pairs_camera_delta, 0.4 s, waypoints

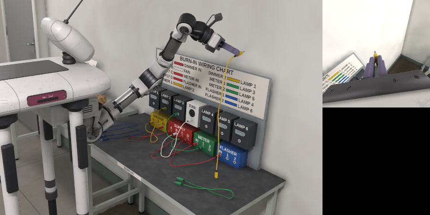R 292 -219 1407, 88 44 18, 2 35 -94, 10. Camera 922, 4 -93 -35

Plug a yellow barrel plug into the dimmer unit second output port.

position x=+0 y=+0 z=+0 grip=-10
